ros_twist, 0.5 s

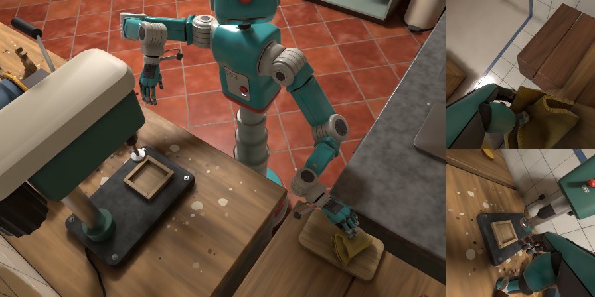R 310 -111 216, 0 0 -100, 93 37 0, 51, tips 9 1 82, 14 62 83, 3 61 82, -8 62 81, -18 61 71. L 314 497 77, 15 70 -70, -14 -68 -72, 5, tips 7 -27 81, 15 -41 83, 3 -42 84, -9 -37 82, -18 -36 72. Camera 711 479 900, -43 -39 -82, -60 80 -7

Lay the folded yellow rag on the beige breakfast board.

right_twist: {linear: {x: 0.000, y: -0.001, z: 0.000}, angular: {x: 0.00, y: 0.00, z: 0.00}}
right_gripper: {position: 0.051}
right_thumb: {thumb_x: 0.000, thumb_y: 0.000, thumb_z: 0.000}
right_index: {index_x: 0.000, index_y: 0.000, index_z: 0.000}
right_middle: {middle_x: 0.000, middle_y: 0.000, middle_z: 0.000}
right_ring: {ring_x: 0.000, ring_y: 0.000, ring_z: 0.000}
right_little: {little_x: 0.000, little_y: 0.000, little_z: 0.000}
left_twist: {linear: {x: -0.008, y: -0.049, z: -0.059}, angular: {x: -0.22, y: 0.05, z: 0.00}}
left_gripper: {position: 0.000}
left_thumb: {thumb_x: 0.000, thumb_y: 0.000, thumb_z: 0.000}
left_index: {index_x: 0.000, index_y: 0.000, index_z: 0.000}
left_middle: {middle_x: 0.000, middle_y: 0.000, middle_z: 0.000}
left_ring: {ring_x: 0.000, ring_y: 0.000, ring_z: 0.000}
left_little: {little_x: 0.000, little_y: 0.000, little_z: 0.000}
